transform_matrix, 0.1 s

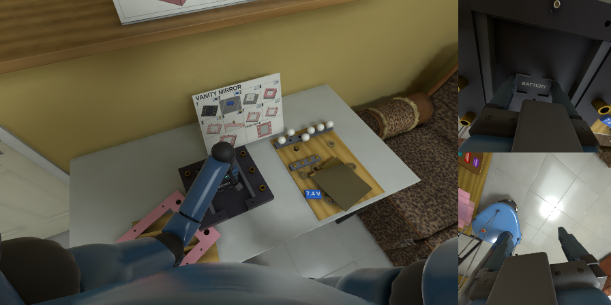R 33 -511 117, 0 0 -100, -40 -92 0, 94. L 457 39 100, -1 1 -100, 44 -90 -1, 74. Base. Camera 102 4 884, 54 3 -84, 5 -100 0
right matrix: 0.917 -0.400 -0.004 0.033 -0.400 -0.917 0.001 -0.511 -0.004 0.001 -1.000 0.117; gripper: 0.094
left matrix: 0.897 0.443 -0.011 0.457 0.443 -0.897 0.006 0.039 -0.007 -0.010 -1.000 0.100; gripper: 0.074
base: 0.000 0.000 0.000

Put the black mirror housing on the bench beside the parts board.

right matrix: 0.917 -0.400 -0.003 0.032 -0.400 -0.917 0.002 -0.511 -0.003 -0.001 -1.000 0.117
left matrix: 0.903 0.430 -0.002 0.465 0.430 -0.903 -0.003 -0.010 -0.003 0.002 -1.000 0.088; gripper: 0.064
